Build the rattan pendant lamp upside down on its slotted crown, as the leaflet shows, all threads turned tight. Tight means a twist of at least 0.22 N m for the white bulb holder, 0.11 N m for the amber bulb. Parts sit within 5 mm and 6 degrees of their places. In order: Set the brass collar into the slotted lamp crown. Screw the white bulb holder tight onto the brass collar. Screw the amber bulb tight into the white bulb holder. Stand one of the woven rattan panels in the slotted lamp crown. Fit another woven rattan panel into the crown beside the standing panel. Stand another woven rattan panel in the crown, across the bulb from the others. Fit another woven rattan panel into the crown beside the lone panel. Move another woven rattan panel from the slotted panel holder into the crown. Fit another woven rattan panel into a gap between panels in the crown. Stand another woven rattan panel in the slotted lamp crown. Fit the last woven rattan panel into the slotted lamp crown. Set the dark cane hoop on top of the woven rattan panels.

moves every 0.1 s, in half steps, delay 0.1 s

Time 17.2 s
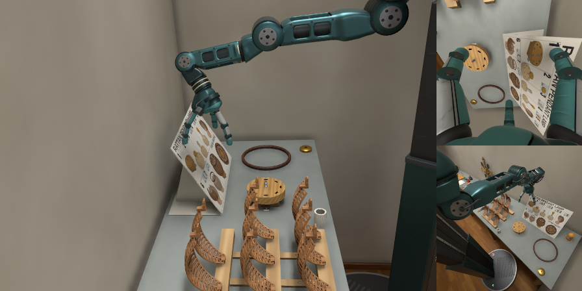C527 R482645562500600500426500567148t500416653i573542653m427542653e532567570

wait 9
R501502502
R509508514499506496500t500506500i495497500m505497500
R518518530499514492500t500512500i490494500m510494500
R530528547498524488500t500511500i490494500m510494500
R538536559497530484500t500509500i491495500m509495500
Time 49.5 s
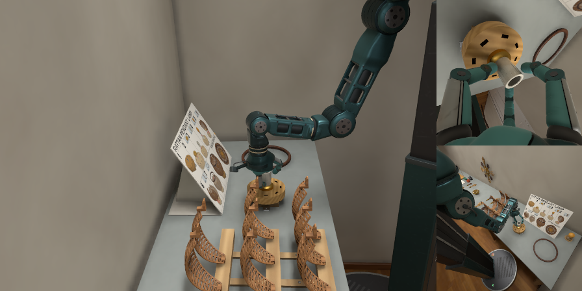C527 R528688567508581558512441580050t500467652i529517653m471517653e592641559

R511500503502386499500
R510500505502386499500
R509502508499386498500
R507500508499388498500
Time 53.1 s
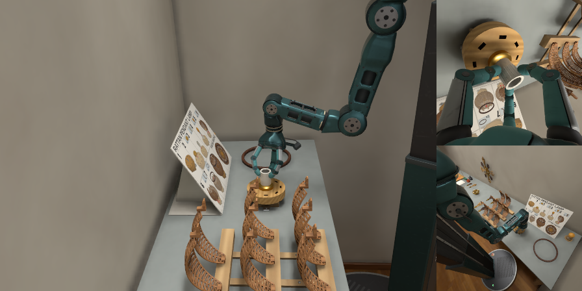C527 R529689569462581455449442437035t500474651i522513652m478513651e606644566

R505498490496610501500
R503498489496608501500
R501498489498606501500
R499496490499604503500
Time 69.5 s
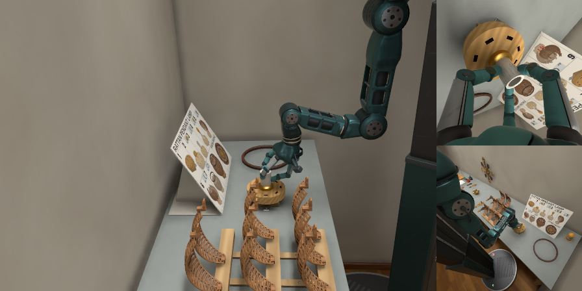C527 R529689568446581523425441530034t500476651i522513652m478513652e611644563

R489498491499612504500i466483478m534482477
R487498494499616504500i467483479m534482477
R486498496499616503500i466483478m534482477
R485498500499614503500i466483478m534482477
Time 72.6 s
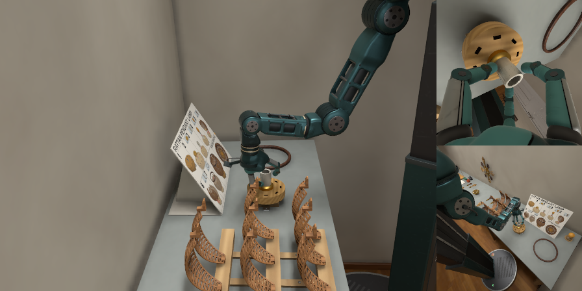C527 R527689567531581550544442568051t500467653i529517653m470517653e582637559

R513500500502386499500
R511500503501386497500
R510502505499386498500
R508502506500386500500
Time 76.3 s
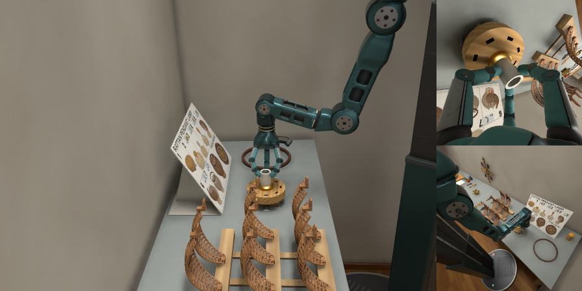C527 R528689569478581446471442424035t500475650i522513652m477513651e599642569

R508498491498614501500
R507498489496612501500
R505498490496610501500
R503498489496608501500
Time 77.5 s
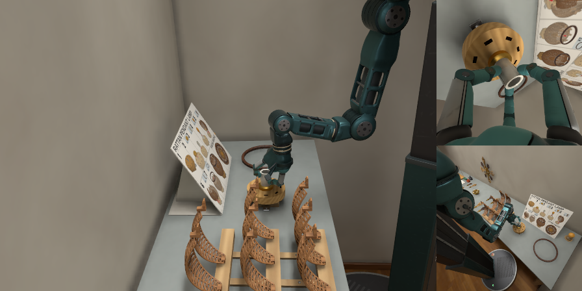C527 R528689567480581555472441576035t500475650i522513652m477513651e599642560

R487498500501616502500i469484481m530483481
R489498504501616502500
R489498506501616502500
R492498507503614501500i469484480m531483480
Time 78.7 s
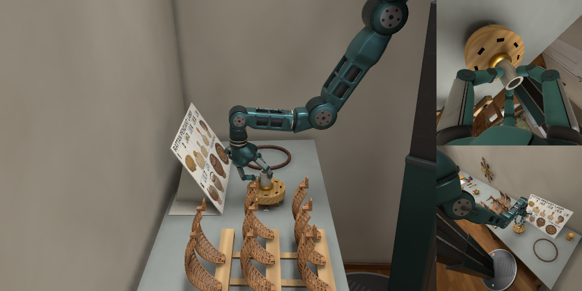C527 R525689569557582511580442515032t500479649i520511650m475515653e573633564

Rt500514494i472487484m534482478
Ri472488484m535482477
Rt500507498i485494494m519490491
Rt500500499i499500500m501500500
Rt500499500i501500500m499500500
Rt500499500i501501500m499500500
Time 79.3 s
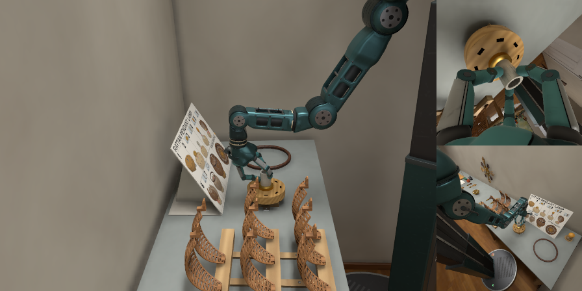C527 R525689569557582510580442515035t500478649i521512651m473516654e573632564

Rt500499500i501500500m499501500
Rt500498499i501500499m498501499
Rt500492501i506503500m496502499
Rt500489502i508504501
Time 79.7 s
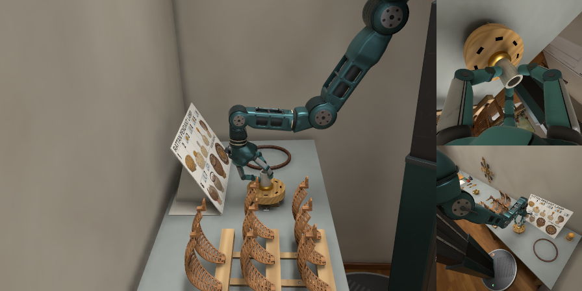C527 R526689568557581510580442513039t500476649i523513651m472516653e573632564

R503502497t500488503i508505502
Rt500495502i504502501
R500492500t500494501i505503501m496503500
R500476500t500494500i506503500m494503500
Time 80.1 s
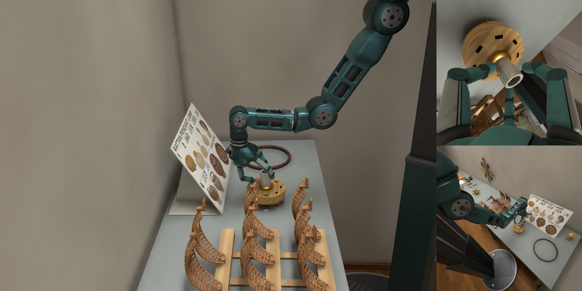C527 R526689568558581510580441514056t500464652i531518652m469518653e573632564

R500460500
R500450500t500497500
R499442496501498502500
R495438491499498504500
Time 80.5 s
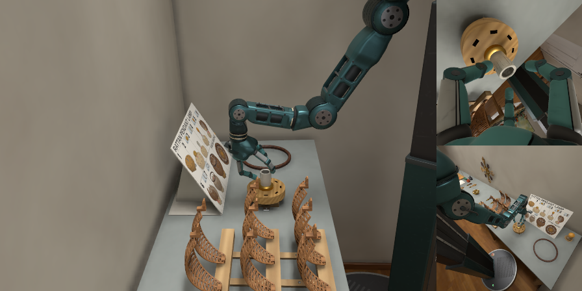C527 R526681568558581510580442514067t500458652i536521652m464521653e573632564

R497448484499496503500
R501466483501494497500
R504482486501496496500
R502494493501498496500
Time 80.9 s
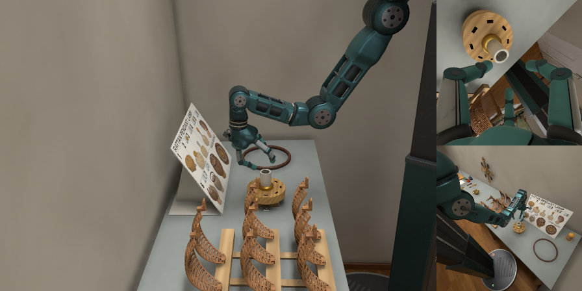C527 R526670565556582512580443516068t500458652i537521652m463521653e571631562

hold
hold
hold
hold
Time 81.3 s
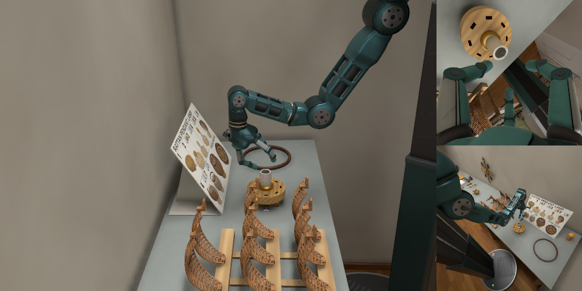C527 R526670564557581513579441517068t500458652i537521652m463521653e571631562

hold
hold
R500502500
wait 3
B504500500
B515500500
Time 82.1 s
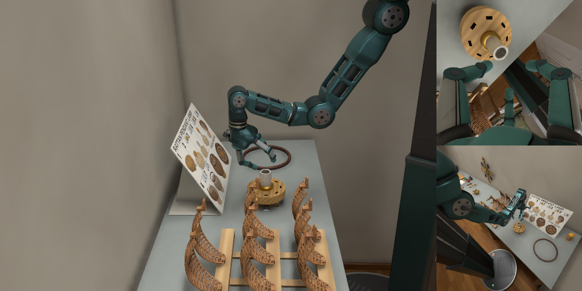C527 R526670564557581513579441517068t500458652i537521652m463521653e570631562

B531500500
B546500500
B554500500
B556500500
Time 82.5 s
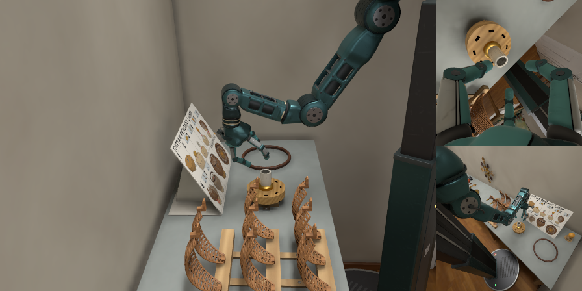C527 R516670573557581513579442517068t500458652i537521652m463521653e558631574

B551500500
B540500500
B525500500
R508496493501500502500
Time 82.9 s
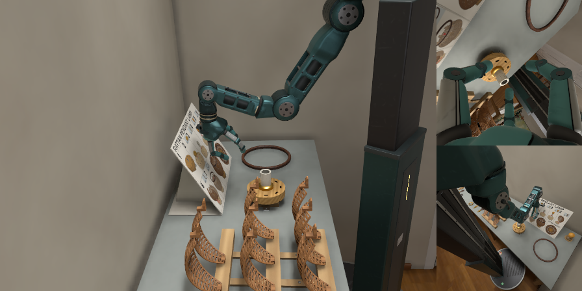C527 R501671587558581512579441517068t500458652i537521652m463521653e546631584

hold
hold
hold
hold
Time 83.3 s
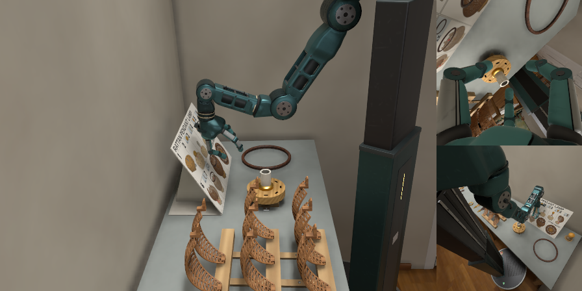C527 R501670587557581513580442517068t500458652i537521652m463521653e545631586

hold
hold
hold
hold
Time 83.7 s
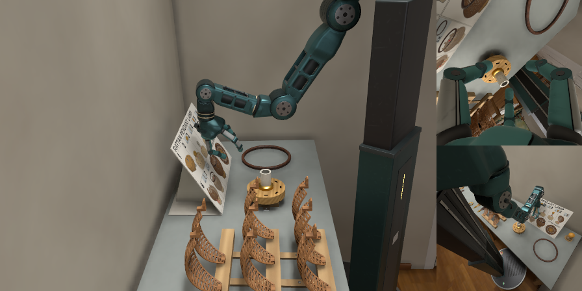C527 R500671588557581512579442517068t500458652i537521652m463521653e545631586

R502500514497490505500
R500500534493478511500
R501502556489466518500
R502502573486454523500
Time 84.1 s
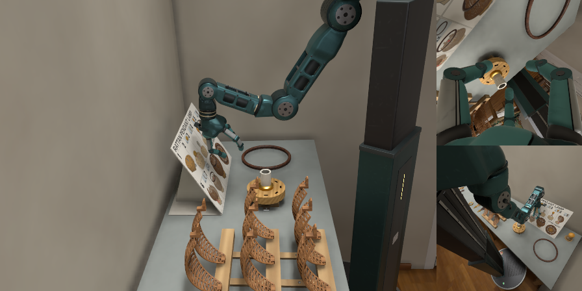C527 R500671592551585515580447527068t500458652i537521652m463521653e549633588

R503502594488440527500
R501502609491430530500
R498506618496422528500
R492508620502422527500
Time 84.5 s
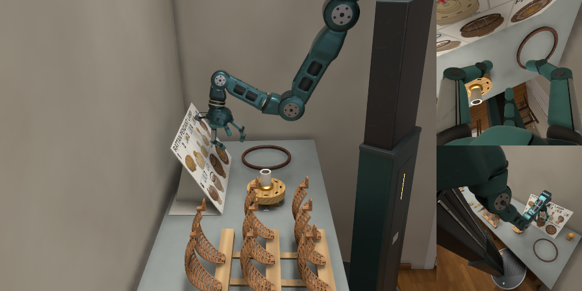C527 R499671613523594525568466566068t500458652i537521652m463521653e557637597

R489510617508424525500
R488510613512424524500
R487510609517426522500
R485510605521428521500
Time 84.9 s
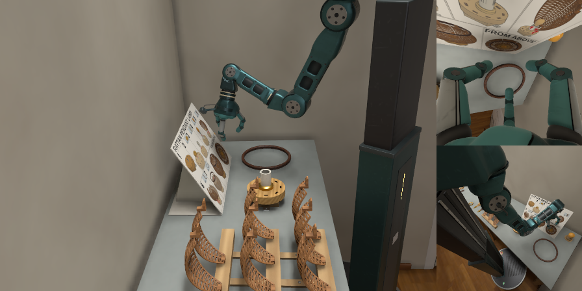C527 R496673635493594533534471590068t500458652i537521652m463521653e561637603

R482512596524428515500
R479512591525426513500
R476512583528424508500
R474514576529424505500
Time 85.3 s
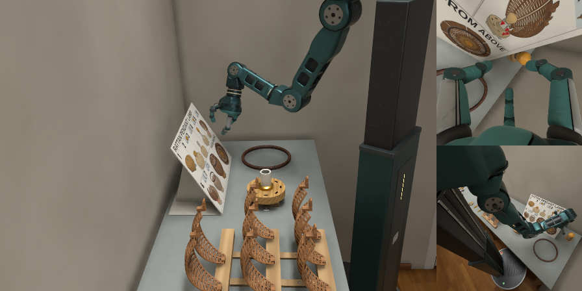C527 R491676659460585534483456588068t500458652i537521652m463521653e560634614

R471516568532420502500
R469518562534418500500
R469522554535420497500
R470524543535428497500
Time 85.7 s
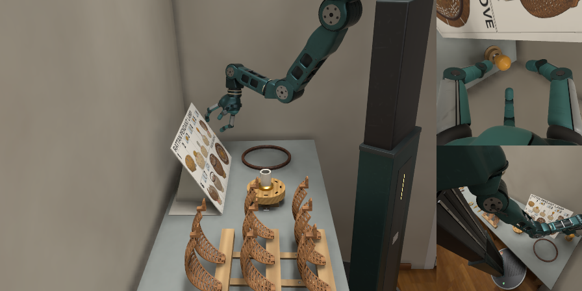C527 R485679671443578525445441559068t500458652i537521652m463521653e556629621

R477526528528444497500
R485526518520462498500
R492526507510480499500
R496524501
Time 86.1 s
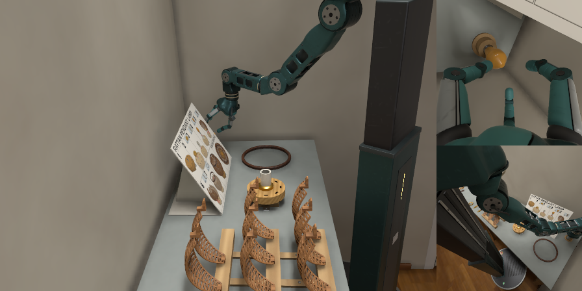C527 R479685678435575514427433517068t500458652i537521652m463521653e551623627

R500514500
R500506500
hold
hold
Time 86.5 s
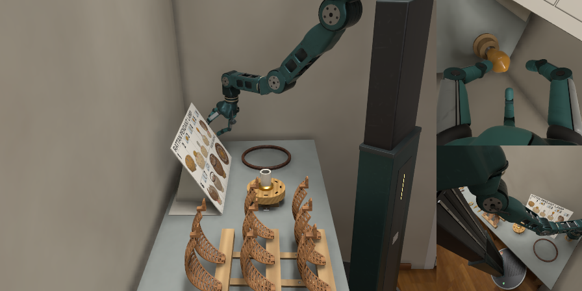C527 R479688678435575514427433516068t500458652i537521652m463521653e550623627

R498506501
R498514501
R498524501
R498532501t500502500i498499500m503498500
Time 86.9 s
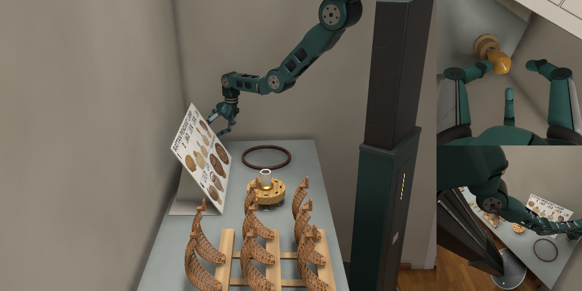C527 R479690678435575514427433516068t500458652i537521652m463521653e550622628

R498534501i497498500m503498499
R500534500t500508499i490494498m511494498
R502528499t500501500i499500500m501499500
R500518500t500507499i492495498m508495498
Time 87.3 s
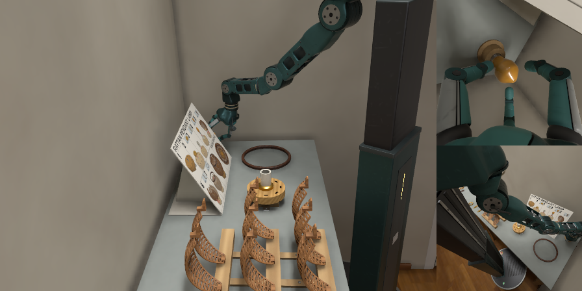C527 R479697679435575514427433516061t500461652i533519652m467519652e548619630

R500510500t500499501i503501501m497502501
R500502500
hold
Rt500503500i498499500m502499500
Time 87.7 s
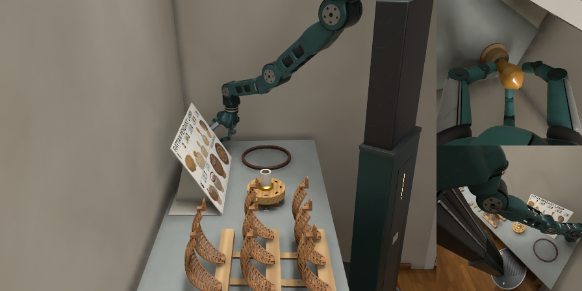C527 R479699679435575514427433516057t500463653i532518652m468518652e547618631

Rt500505500i496498500m504498500
Rt500505500
Rt500505500i496498500m504498500
Rt500505500i496498500m504498500
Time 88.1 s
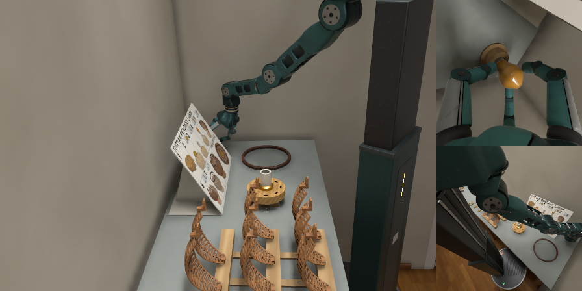C527 R479699679435575514427433516051t500467653i529517652m471517652e547618631

Rt500505500i496498500m504498500
Rt500505500i496498500m501499500
Rt500504498i495497498m505497498
Rt500510496i487492495m514492495
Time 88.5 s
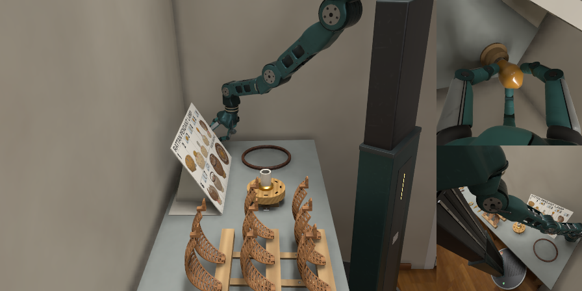C527 R479699679435575514427433516044t500471653i527516653m473516653e547618631

Rt500516493i479488490m522488490
Rt500517493i479488490m522487490
Ri479488490
hold
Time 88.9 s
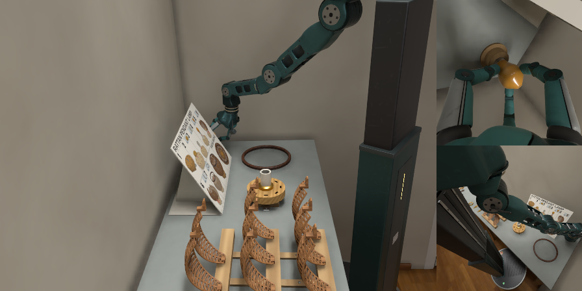C527 R479699678435575514427433516041t500473652i526515652m475515652e547618631

hold
R500484500
R500470500
R500462500
R502464499
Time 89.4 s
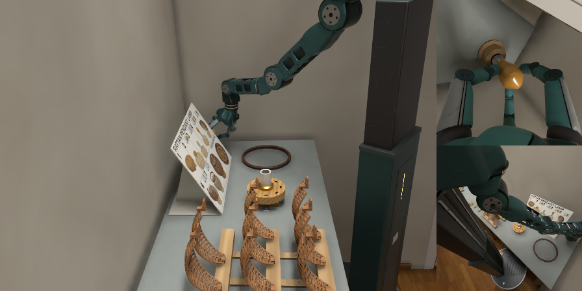C527 R479695679435575514427434516041t500473652i526515652m475515652e548620629

R500478500
hold
hold
hold
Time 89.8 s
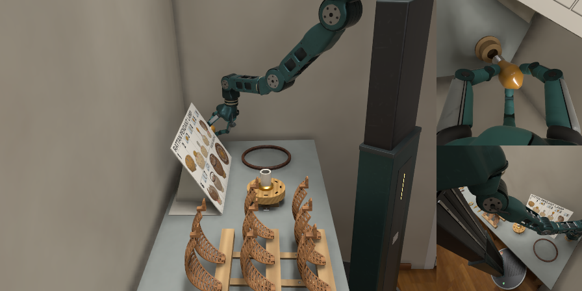C527 R479691679435575514427434516041t500473652i526515652m475515652e549621628

R500498500
R500488500e499490498
R502474499e499474498
R500462500e498460501
R500460500e498458501
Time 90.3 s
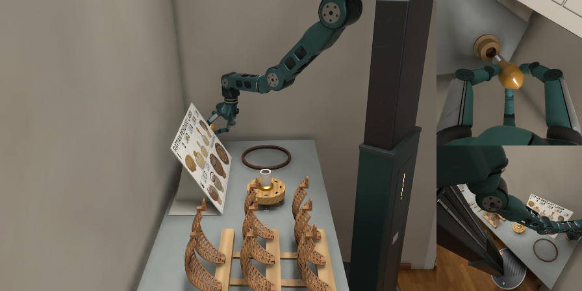C527 R479687679435575514427433516041t500473652i526515652m475515652e549617628

R500470500e498468501
R502486499e499484498
hold
R500500500
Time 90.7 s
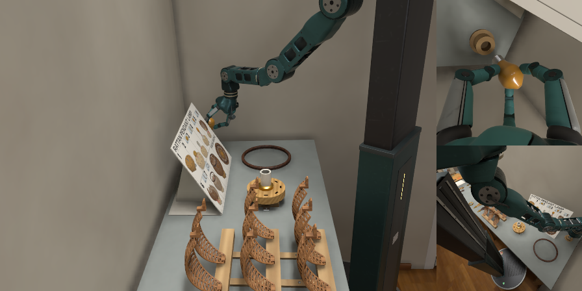C527 R479682679435575514427433516041t500473652i526515652m475515652e549612628

hold
hold
B497500500
B487500500
B473500500
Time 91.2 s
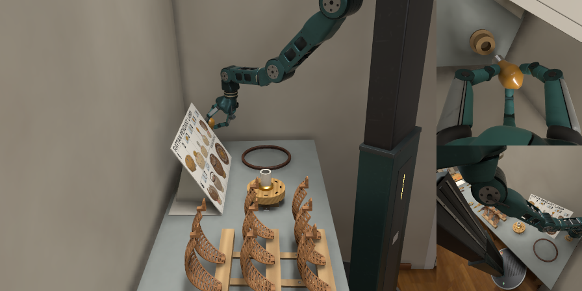C527 R479683678435575514427434516041t500473652i526515652m475515652e551612627

B460500500
Ri479489490m522489490 B450500500
Ri479489490m522489490 B442500500
Ri479489490m522489490 B437500500
